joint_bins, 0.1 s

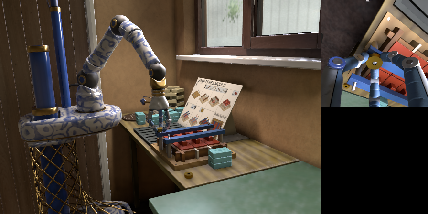R joints 40 35 -20 105 17 43 -74, 316 -382 108, 0 0 -100, 100 7 0, 26, tips 0 -21 146, 18 10 146, -18 11 146. Torso joints 543. Base. Camera -87 -1509 468, 33 92 -21, 94 -35 -4

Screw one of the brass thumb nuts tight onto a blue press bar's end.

118 131 114 127 139 132 159 20 128 128 128 128 128 128 128 128 128 128 128 128 128
